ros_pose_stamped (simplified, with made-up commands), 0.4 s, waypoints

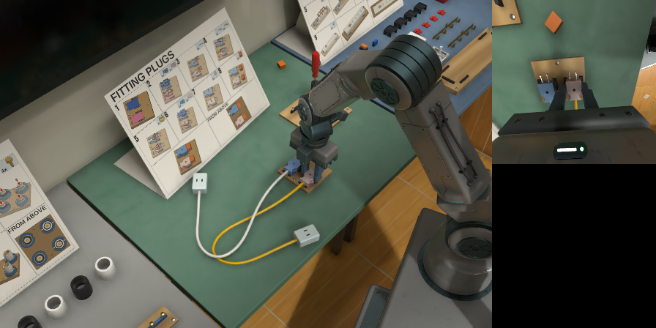R 445 -118 793, 0 0 -100, -95 31 0, 29. Base. Camera 147 788 1932, 30 -57 -76, -90 -44 -2
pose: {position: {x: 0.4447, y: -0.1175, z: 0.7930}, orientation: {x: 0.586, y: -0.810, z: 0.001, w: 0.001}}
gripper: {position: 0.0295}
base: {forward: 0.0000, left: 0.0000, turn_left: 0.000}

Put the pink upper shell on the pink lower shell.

pose: {position: {x: 0.4448, y: -0.1174, z: 0.7939}, orientation: {x: 0.586, y: -0.810, z: 0.001, w: 0.002}}
gripper: {position: 0.0435}
